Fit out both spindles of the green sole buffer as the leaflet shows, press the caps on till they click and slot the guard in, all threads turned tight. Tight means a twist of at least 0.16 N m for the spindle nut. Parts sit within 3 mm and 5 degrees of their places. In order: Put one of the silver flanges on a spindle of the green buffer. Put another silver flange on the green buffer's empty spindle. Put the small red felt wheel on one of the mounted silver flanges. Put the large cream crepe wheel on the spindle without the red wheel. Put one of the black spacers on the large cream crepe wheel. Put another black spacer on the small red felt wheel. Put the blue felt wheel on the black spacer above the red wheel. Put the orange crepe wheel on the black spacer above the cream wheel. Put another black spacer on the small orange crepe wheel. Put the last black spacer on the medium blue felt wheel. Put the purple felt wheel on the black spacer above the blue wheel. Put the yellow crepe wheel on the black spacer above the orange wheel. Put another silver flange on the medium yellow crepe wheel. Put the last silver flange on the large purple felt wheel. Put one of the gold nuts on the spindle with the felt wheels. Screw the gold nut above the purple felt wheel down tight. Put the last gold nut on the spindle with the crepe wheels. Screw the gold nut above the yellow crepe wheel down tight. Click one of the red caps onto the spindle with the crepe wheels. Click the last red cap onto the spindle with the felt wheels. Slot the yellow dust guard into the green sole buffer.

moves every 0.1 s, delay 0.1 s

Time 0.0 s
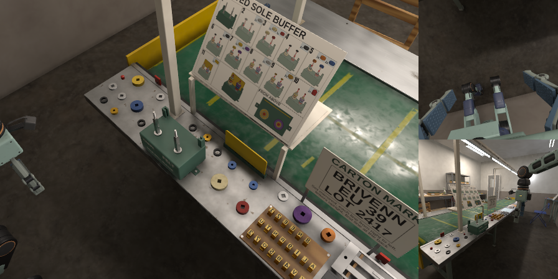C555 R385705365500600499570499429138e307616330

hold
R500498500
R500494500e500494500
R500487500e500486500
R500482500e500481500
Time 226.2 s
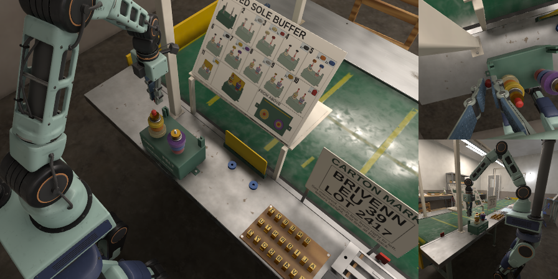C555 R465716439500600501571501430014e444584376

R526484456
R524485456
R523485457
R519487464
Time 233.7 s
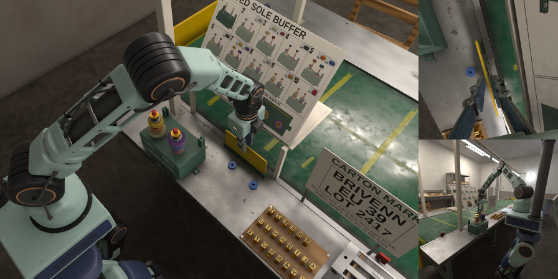C555 R535738411508599508570489571018e484608362

R501504500
hold
hold
R500499500500500500482
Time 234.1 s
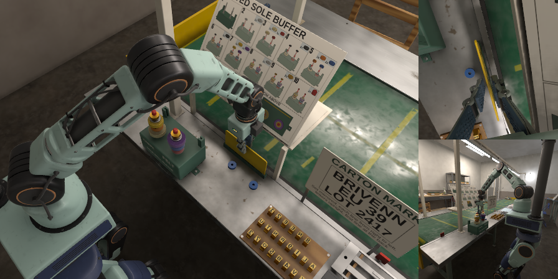C555 R535740411508599508569489571018e485608362

hold
R500500500
hold
hold
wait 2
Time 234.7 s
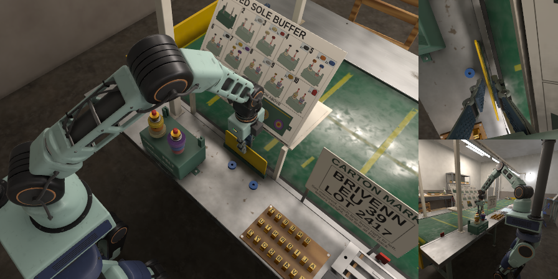C555 R535740411508599508569489571015e485608362

hold
hold
hold
hold
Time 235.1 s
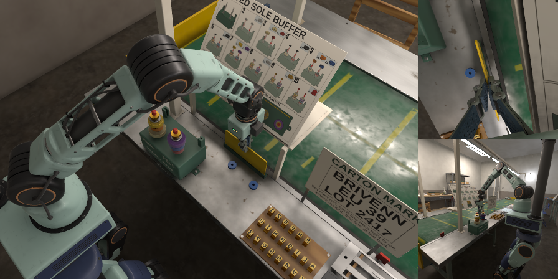C555 R535740411508599507570489571003e485608362

R500494500
R500487500
R499480501
R497476501500500500500
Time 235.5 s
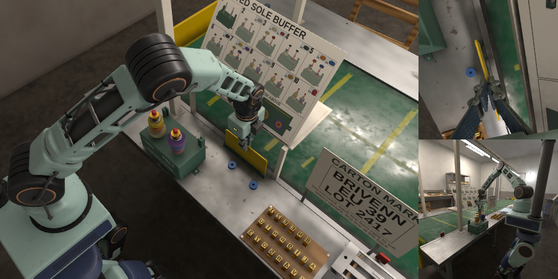C555 R535736411508599507570489571003e483606361

R488470505499500501500
R476464509499500502500
R466464514498500502500
R460468517497500502500
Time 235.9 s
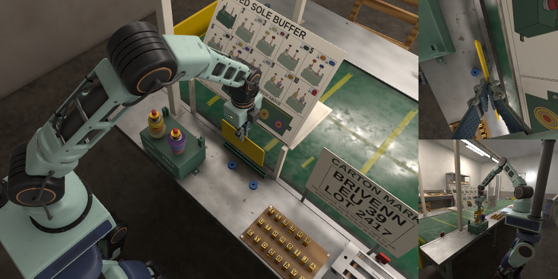C555 R528722414507600507570491571003e474596361

R457473519497500503500
R455478519498500503500
R453482520498500503500
R451484520498500502500
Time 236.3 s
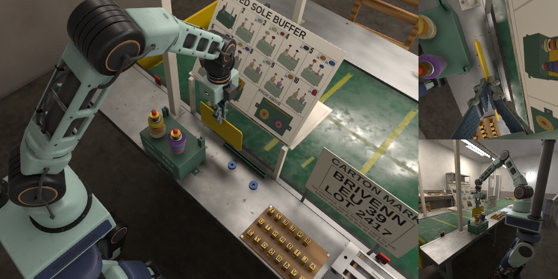C555 R509711422504600503570495571003e462589364

R452487517498500502500
R454491514498500503500
R464494510
R476497506499500502500
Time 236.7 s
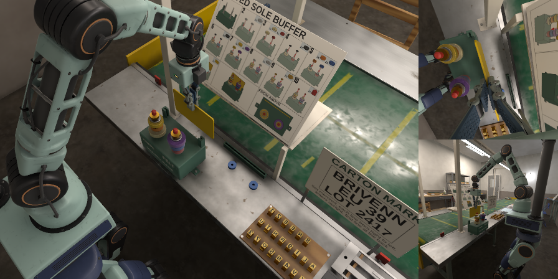C555 R489706429501600500570499571003e453585366

R487499502
R496500501
hold
hold
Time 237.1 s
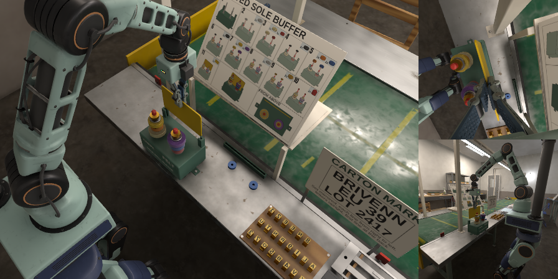C555 R484706430500600499570501571003e453584366

R500503500
R499506500501500499500
R499508500
R499508499
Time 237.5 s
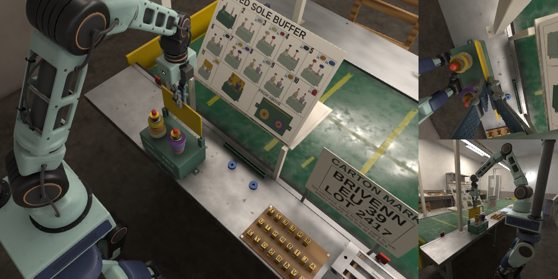C555 R484708430501600500570500571003e453585367

R500512499
R500515500
R500517500
R500516500
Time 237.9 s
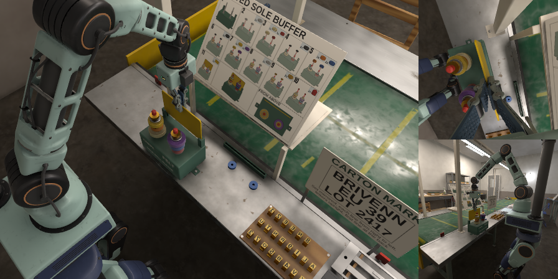C555 R483713430500600500570500571003e456587369

R500512500
R500508500
R500504500
hold
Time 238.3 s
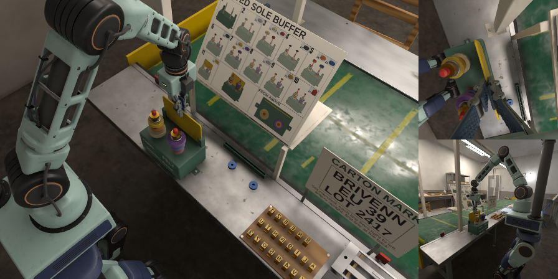C555 R484718430501600500570499571003e457588371

R500500499
hold
R500500500500500500514
hold
hold
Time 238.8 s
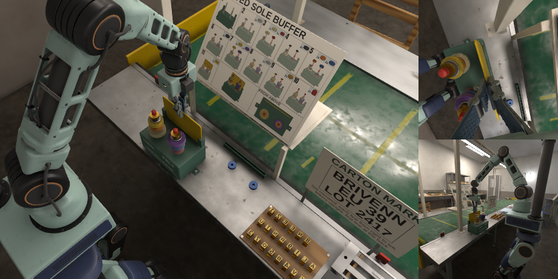C555 R483718430501600500570499571008e457588371

hold
R500499500
R500492500
R500483500
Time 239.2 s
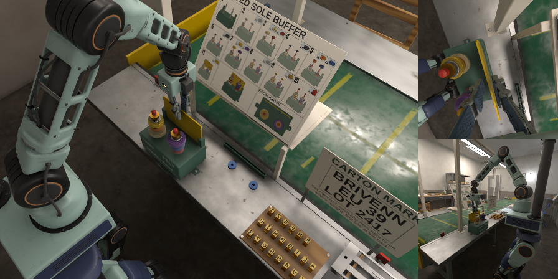C555 R483718430501600500570499571020e457588370

R500472499
R498463498500500501540
R495458495
R491457492
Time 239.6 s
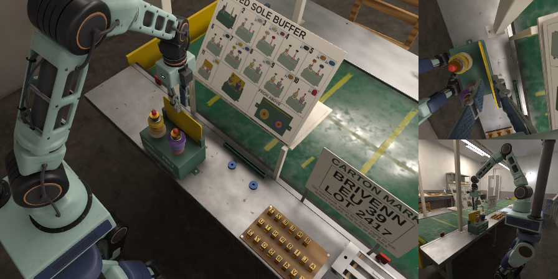C555 R483704429500600501570499571022e449582364

R488462488
R486468487
R489477489
R492485493
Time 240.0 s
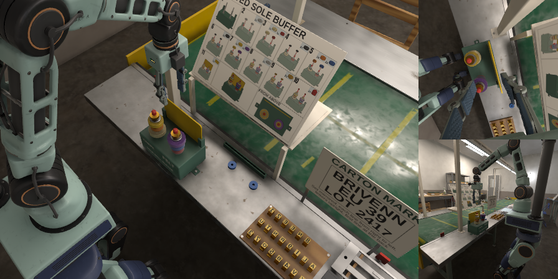C555 R478689424500600501570499571060e437577356

R496493497
hold
hold
hold
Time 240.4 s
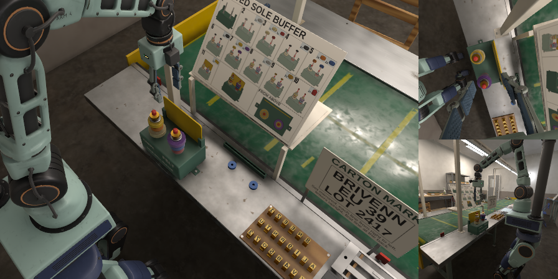C555 R476686423500600500570500571060e436576355

hold
hold
hold
hold
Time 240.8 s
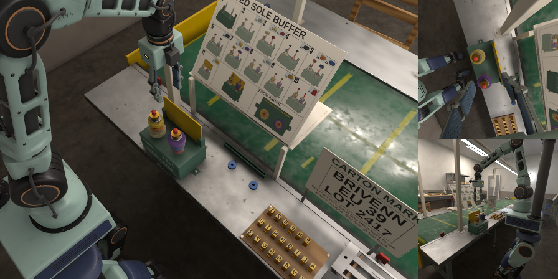C555 R476686423500600500570500571060e436576355

hold
hold
hold
hold
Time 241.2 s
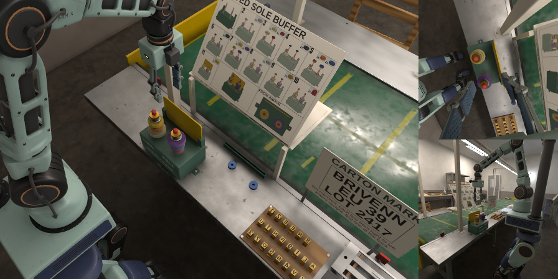C555 R476686423500600500570500571060e436576355

done
